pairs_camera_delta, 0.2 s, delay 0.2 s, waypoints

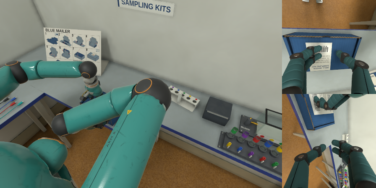R -137 96 696, 43 1 90, 43 -88 -19, 14, tips 0 -16 145, 12 15 146, -12 15 147. L -234 42 831, -7 61 79, -86 -44 27, 37, tips 0 28 145, 12 -26 147, -12 -27 147. Base. Camera 724, -1 -69 -72

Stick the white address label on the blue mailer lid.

R: position x=+0 y=+0 z=+1 rotation rx=-0.1 ry=+0.0 rz=+0.0 grip=+1 index index_x=+0 index_y=+0 index_z=+1 middle middle_x=+0 middle_y=+0 middle_z=+0 | L: position x=-3 y=+16 z=+9 rotation rx=-0.5 ry=-0.2 rz=+0.1 grip=+1 thumb thumb_x=+0 thumb_y=+1 thumb_z=+0 index index_x=+0 index_y=-1 index_z=+1 middle middle_x=+0 middle_y=+0 middle_z=+0 | base forward=+0 left=-1 turn_left=+0.0
